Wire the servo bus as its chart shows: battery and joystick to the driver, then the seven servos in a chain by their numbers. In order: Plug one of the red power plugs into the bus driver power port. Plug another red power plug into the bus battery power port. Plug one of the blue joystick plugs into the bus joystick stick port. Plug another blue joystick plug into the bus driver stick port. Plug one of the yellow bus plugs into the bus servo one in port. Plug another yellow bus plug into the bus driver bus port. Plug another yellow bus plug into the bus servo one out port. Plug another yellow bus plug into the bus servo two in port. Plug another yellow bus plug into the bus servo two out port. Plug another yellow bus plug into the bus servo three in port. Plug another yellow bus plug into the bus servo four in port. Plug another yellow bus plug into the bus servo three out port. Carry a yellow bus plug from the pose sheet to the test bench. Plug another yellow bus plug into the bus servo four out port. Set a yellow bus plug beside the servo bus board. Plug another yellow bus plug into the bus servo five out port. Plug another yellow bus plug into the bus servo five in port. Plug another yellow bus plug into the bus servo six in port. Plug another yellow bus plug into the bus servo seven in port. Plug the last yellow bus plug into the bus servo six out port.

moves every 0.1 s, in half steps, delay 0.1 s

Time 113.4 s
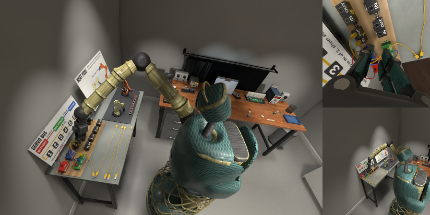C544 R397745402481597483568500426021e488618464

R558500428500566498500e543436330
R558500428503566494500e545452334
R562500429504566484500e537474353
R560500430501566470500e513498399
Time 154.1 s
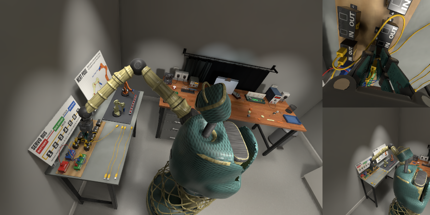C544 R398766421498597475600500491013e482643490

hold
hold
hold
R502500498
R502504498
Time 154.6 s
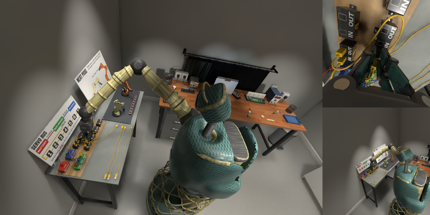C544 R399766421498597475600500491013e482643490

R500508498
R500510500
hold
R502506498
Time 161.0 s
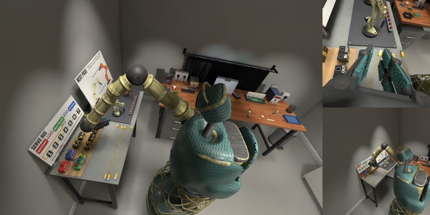C544 R429749450529559575593500464027e485617428

R548580540553512478500e430624422
R535582530536506484500e443610455
R522580521519502492500e456590479
R511568511
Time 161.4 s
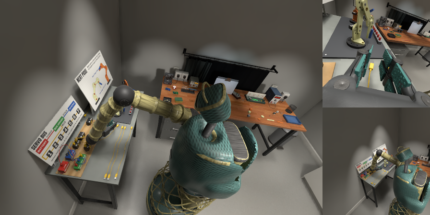C544 R438765458542526587590500457027e471641410

R508548505
R504528504
hold
hold
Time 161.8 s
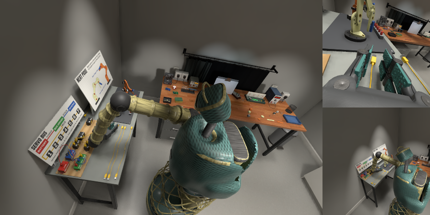C544 R439774459542525587590500457027e466651409

hold
R504500504
R507500511500502500500
R510502519498504500500
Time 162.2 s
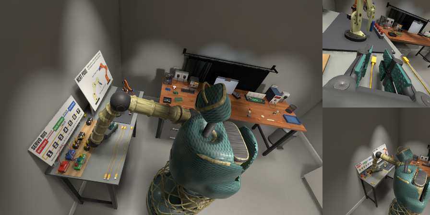C544 R440774460542525587590500457027e466651409

R513504524
R512508521
R509512513500502500500
R503512506
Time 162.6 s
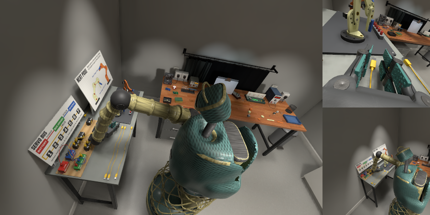C544 R442776465544526586589500455027e466651412

R502508504
R502504502
hold
R500500498500500500473
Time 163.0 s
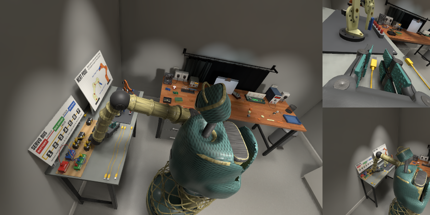C544 R443778465544526586589500454027e465653413

hold
hold
hold
hold
hold
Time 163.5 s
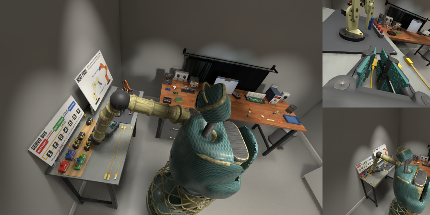C544 R442778465544526586589500454013e465653413

R500484500
R500464500e511468507
R496434500496498502500e525440511
R490412497489498505500e542412517
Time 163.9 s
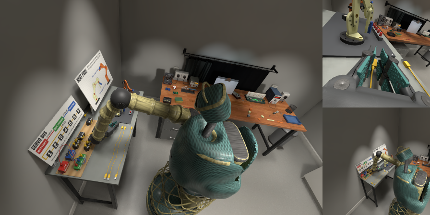C544 R442772465544526586589499455013e466650413

R475398491475494511500e560384539
R459396487462490520500e575368567
R445400486447488524500e589366603
R435408485437486525500e594382633
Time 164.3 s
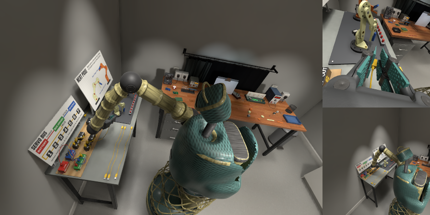C544 R436751463535549580592500460013e478626421

R432434482433484525500e583416654
R434462482433484525500
R432486480431484522500e550478630
R430498478429484520500e537490597
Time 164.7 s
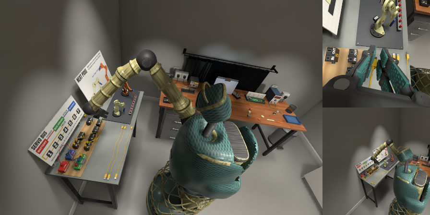C544 R422739459515586549596499472013e495608452

R430512476428482518500e520510591
R432526476428482518500e504536605
R436550483432484515500e487572629
R443568488440488511500
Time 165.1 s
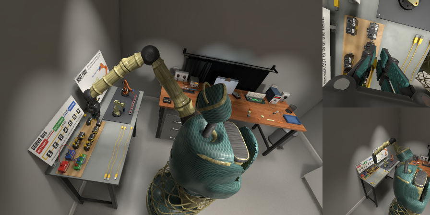C544 R407742453501600501599500485013e500610472

R461578492457492507500
R481576494475496503500
R495558493490498503500
R500538496
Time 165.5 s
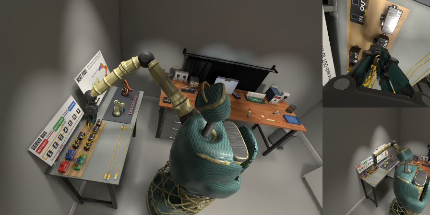C544 R400757452498597475600500491013e494629494

R502520498
hold
hold
hold
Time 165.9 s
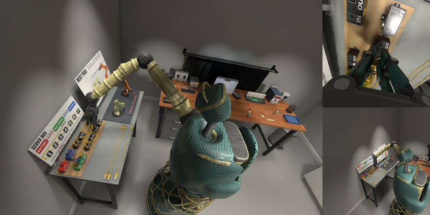C544 R400760452497597474600501491013e493632495

hold
hold
R502502500
R504506500
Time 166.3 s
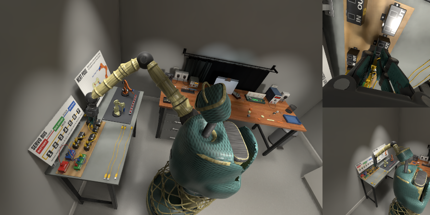C544 R400760452497597474600500491013e492632495

R506508499498500500500
R506508499
R506510501
R506510501
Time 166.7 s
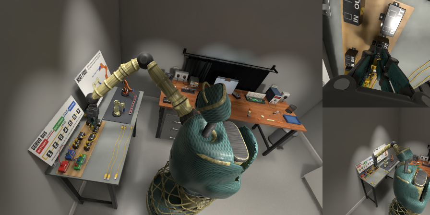C544 R401762452497596474600500491013e492633496

R506510499
R504508498
R502510498
R500510500
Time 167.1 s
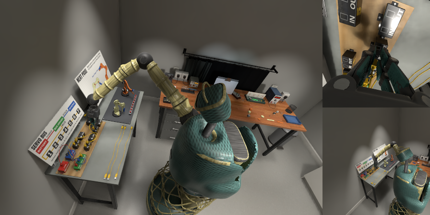C544 R402765452497596474600500491013e492634496

R500510500
R500510500
R502512498
R502514498
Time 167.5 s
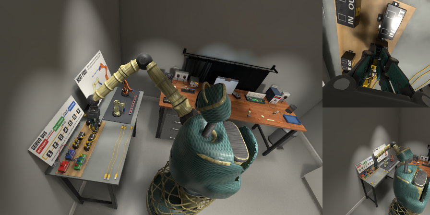C544 R402766452497596473600500491013e491635497

R500516498500500498500
R500516498
R500520498
R502524498
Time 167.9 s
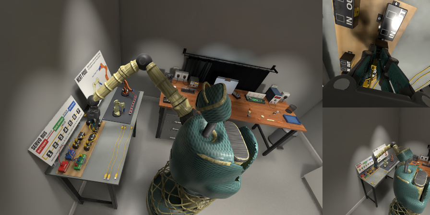C544 R402768452498596473600500491013e491636497

R500522498
R502524500
R500530500
R500532500
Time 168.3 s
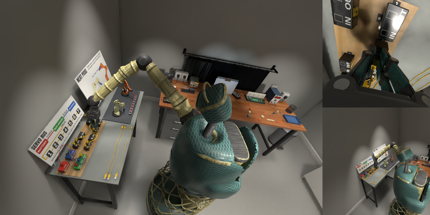C544 R402769452497596472600500491013e490637498

R498502500502500498500
R500500500504500498500
hold
hold
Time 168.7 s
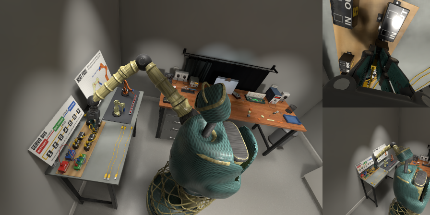C544 R402769452498596472600499491013e490638498

hold
hold
R500502500502500500510
R502502500502500500508
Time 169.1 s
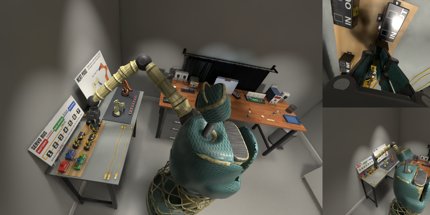C544 R402769452498596472600500491013e490637497

hold
hold
R500488500
R500466502
